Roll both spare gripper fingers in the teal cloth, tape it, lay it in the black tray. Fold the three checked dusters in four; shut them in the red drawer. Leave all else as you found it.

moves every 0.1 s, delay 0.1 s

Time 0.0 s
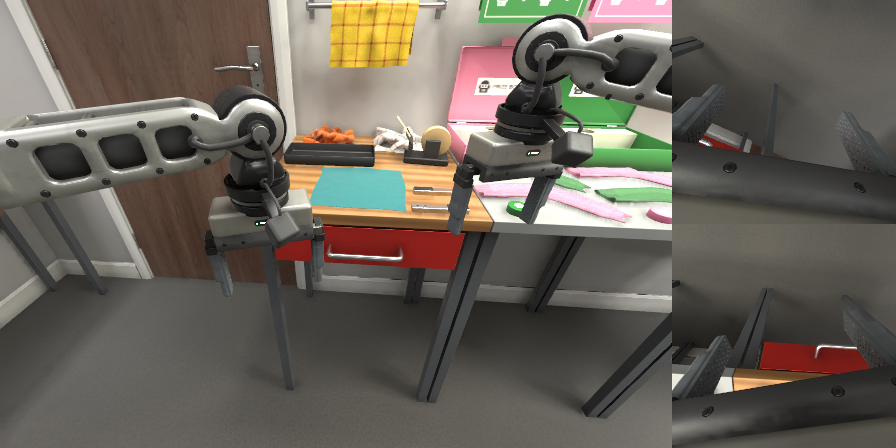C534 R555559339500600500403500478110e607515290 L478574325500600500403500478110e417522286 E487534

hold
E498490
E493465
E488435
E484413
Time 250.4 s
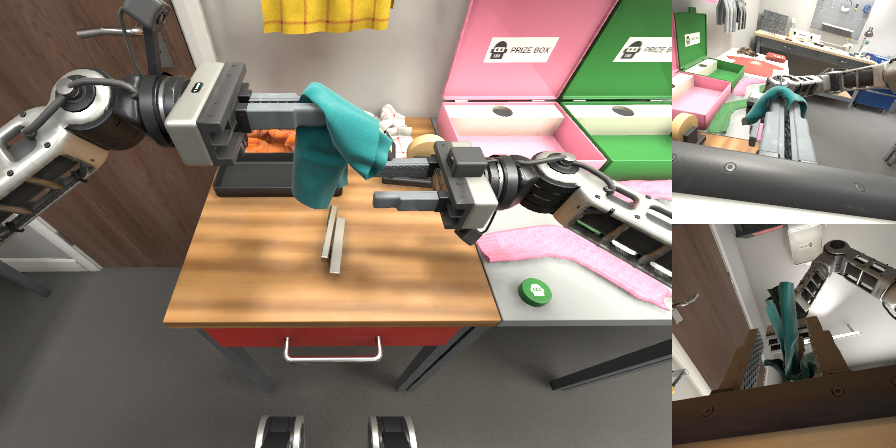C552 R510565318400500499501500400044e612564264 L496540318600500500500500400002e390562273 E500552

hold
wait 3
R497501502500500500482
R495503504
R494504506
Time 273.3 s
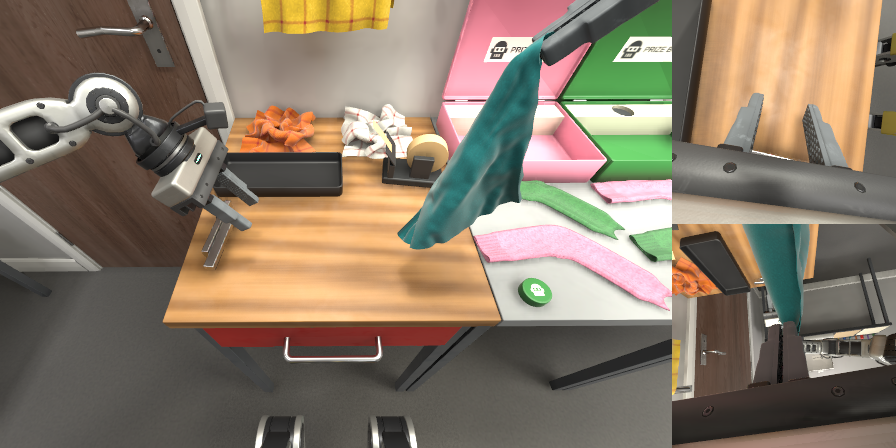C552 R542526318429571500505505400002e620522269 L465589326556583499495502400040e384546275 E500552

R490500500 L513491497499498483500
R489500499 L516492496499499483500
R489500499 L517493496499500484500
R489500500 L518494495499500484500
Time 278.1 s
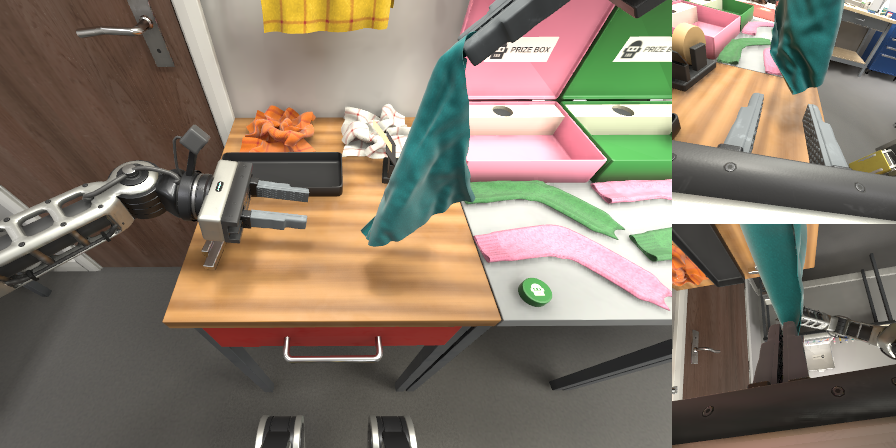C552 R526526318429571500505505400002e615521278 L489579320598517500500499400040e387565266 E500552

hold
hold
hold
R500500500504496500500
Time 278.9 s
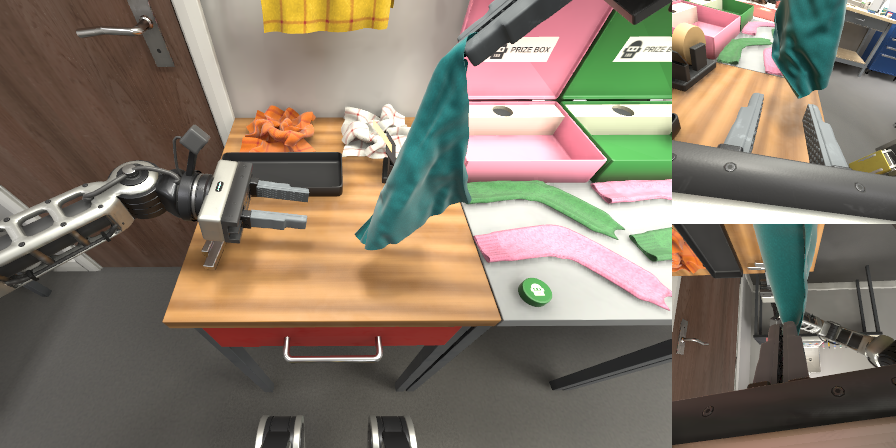C552 R526526318429571500517517403002e615521278 L489579320598517500500499400040e387565266 E500552

R500500500525475500500
R500500500527473500500
R500500500529471500500
R500500500530470500500
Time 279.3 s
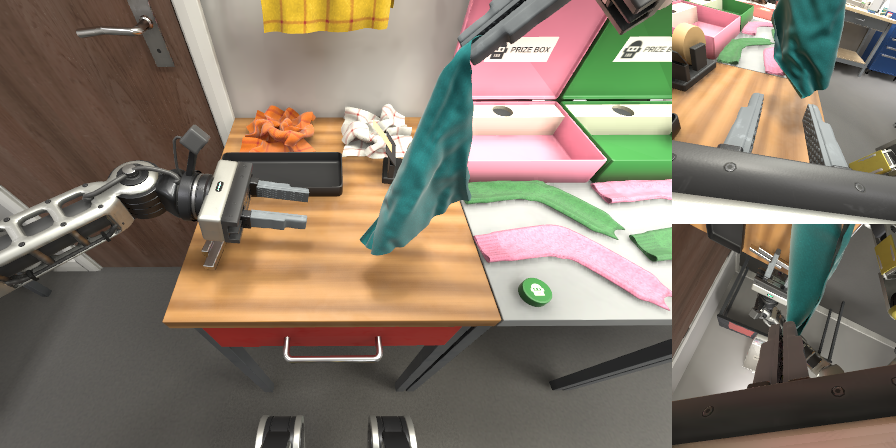C552 R526526318429571500549549428002e614524279 L489579320598517500500499400040e387565266 E500552

R500500500529470500500
R500500500529471500500
R500500500530471500500
R500500500530470500500
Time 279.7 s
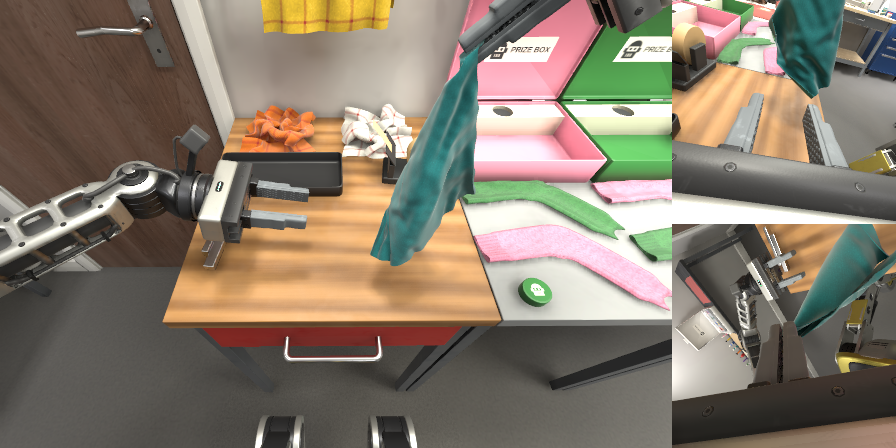C552 R526526318429571500570569482002e613527281 L489579320598517500500499400040e387565266 E500552

R500500500529470500500
R500500500529470500500
R500500500530471500500e498504502
R500500500530471500500
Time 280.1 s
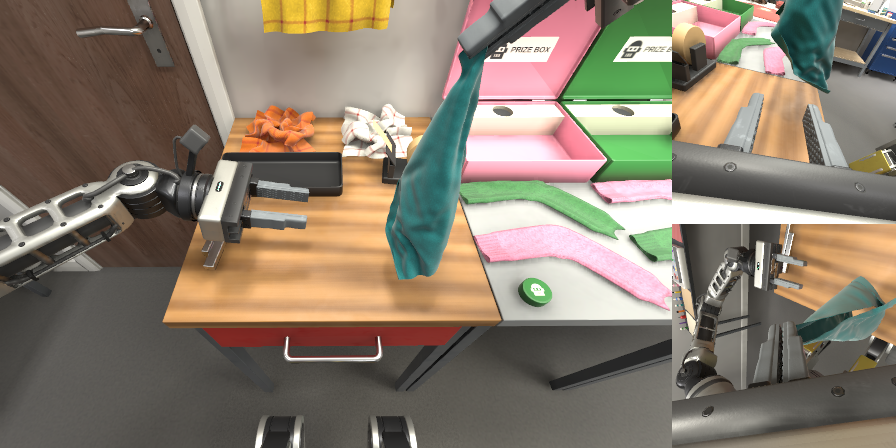C552 R526526318429571499564564543002e611530283 L489579320598517500500499400040e387565266 E500552

R500500500529470500500
R500500500528471500500
R500500501526474500500
R500500500524477500500
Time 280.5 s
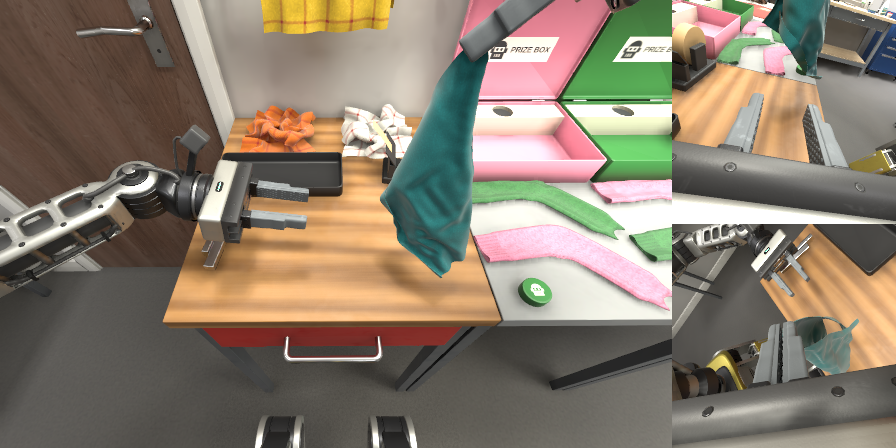C552 R526526318430571500534534587002e610532284 L489579320598517500500499400040e387565266 E500552

R500500500520479500500
R500500500516484500500
R500500500511489500500
R500500500506494500500
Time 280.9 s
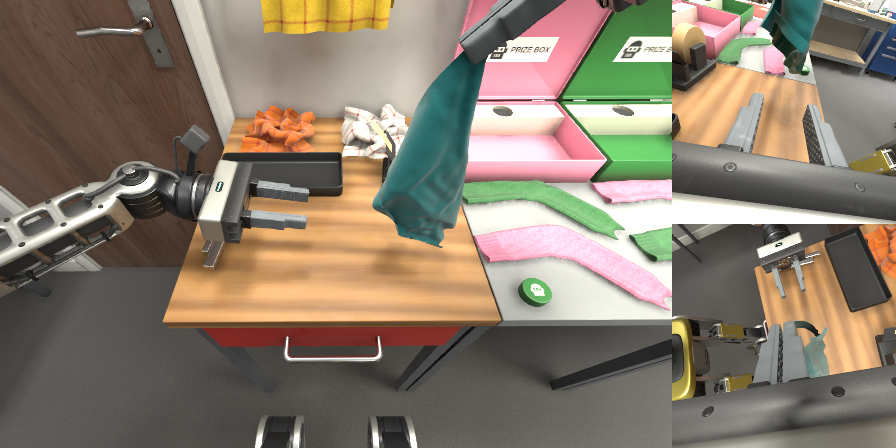C552 R526526318430571500505505600002e609534285 L489579320598517500500499400040e387565266 E500552

R500500500
hold
hold
hold
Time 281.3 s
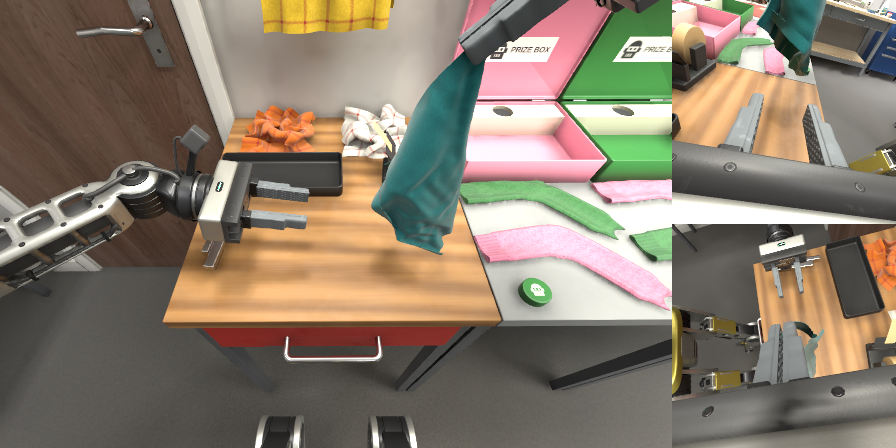C552 R526526318430571500500500600002e608534285 L489579320598517500500499400040e387565266 E500552

hold
hold
hold
hold
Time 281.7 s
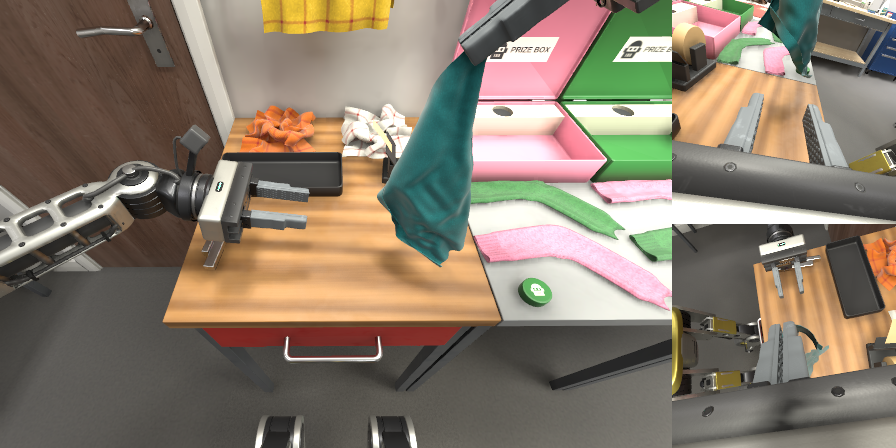C552 R526526318430571500500500600002e608534285 L489579320598517500500499400040e387565266 E500552

hold
hold
hold
hold
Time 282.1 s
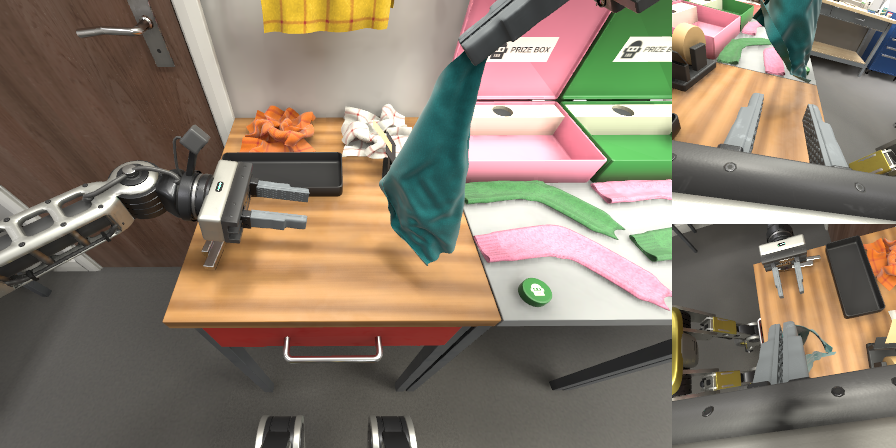C552 R526526318430571500500500600002e608534285 L489579320598517500500499400040e387565266 E500552

hold
hold
hold
hold
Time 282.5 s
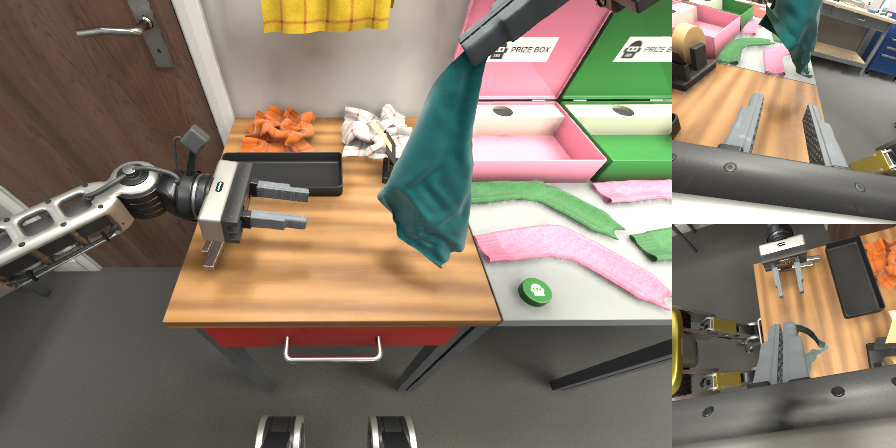C552 R526526318430571500500500600002e608534285 L489579320598517500500499400040e387565266 E500552

hold
hold
hold
hold
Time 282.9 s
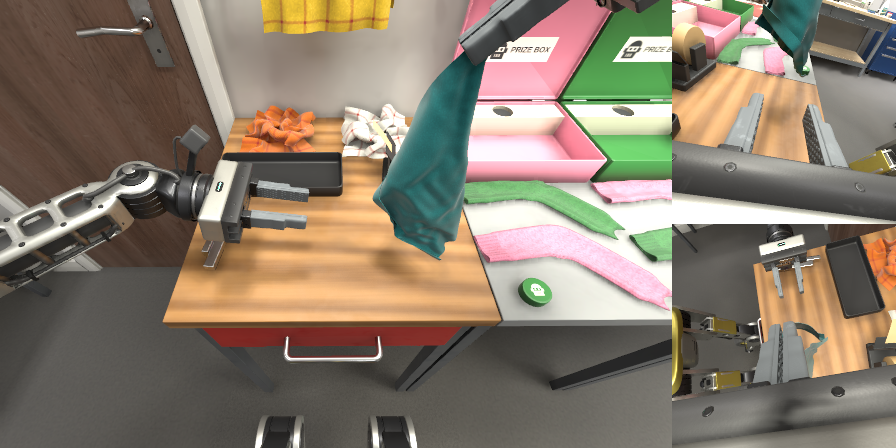C552 R526526318430571500500500600002e608534285 L489579320598517500500499400040e387565266 E500552

hold
hold
hold
hold
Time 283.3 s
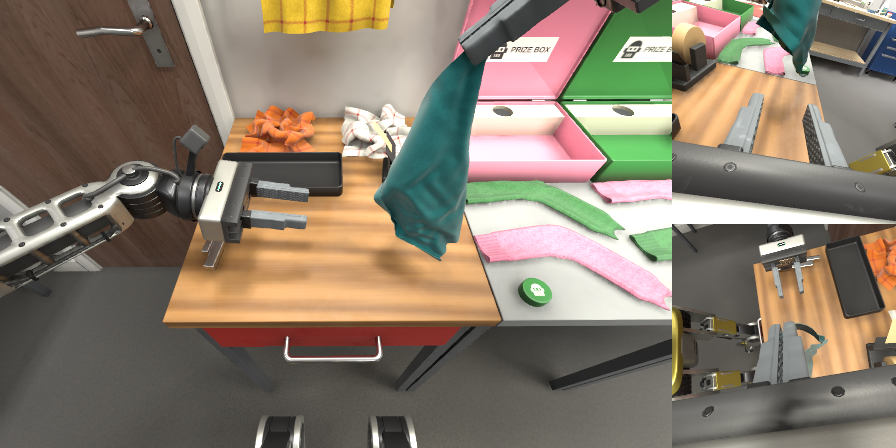C552 R526526318430571500500500600002e608534285 L489579320598517500500499400040e387565266 E500552

hold
hold
hold
hold
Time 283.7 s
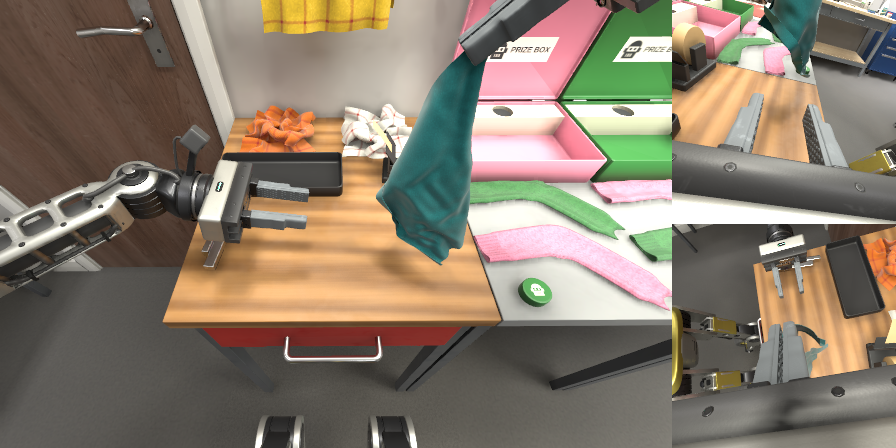C552 R526526318430571500500500600002e608534285 L489579320598517500500499400040e387565266 E500552

hold
hold
hold
hold
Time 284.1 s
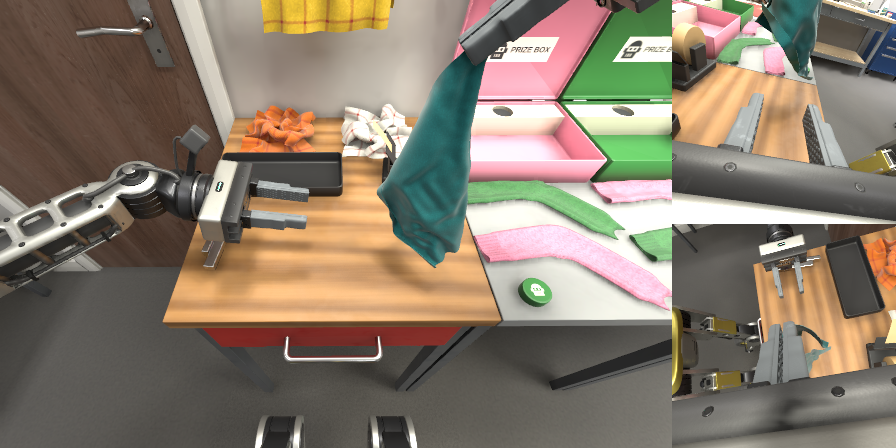C552 R526526318430571500500500600002e608534285 L489579320598517500500499400040e387565266 E500552

hold
hold
hold
hold
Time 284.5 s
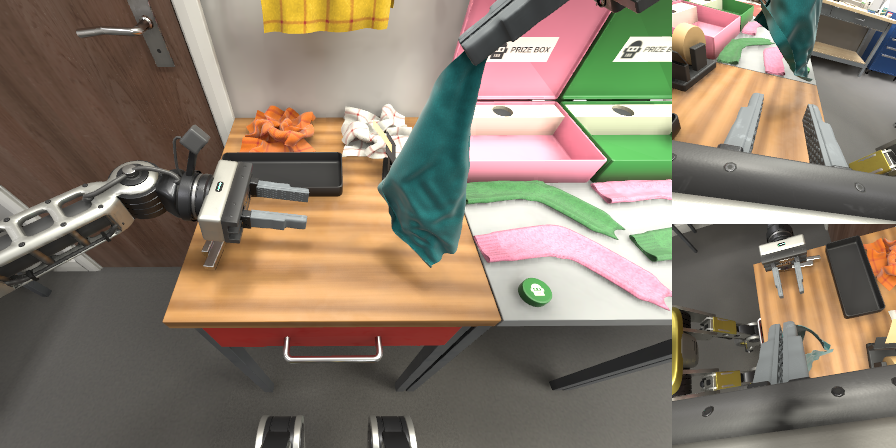C552 R526526318430571500500500600002e608534285 L489579320598517500500499400040e387565266 E500552

hold
hold
hold
hold
